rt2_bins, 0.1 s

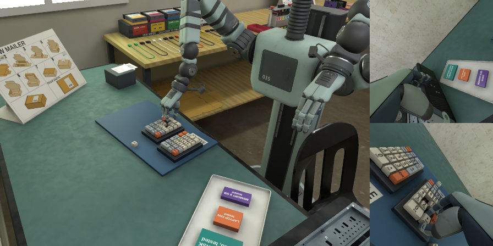R 428 -246 51, -1 -1 -100, 100 -1 -1, 9, tips 12 24 105, 13 53 106, 5 37 58, -8 34 51. L 440 280 309, 0 0 -100, -100 0 0, 81, tips 13 10 103, 18 -89 104, 3 -89 105, -11 -90 102. Base. Camera 1069 532 686, -57 -62 -55, -74 67 2

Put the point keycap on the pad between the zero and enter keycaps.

0 128 128 128 128 128 128 223 128 127 128 128 129 128 128 128 128 128 128 128 128 128 128 128 128 128 0 128 128 128 128 128 128 128 128 128 128 128 128 128 128 128
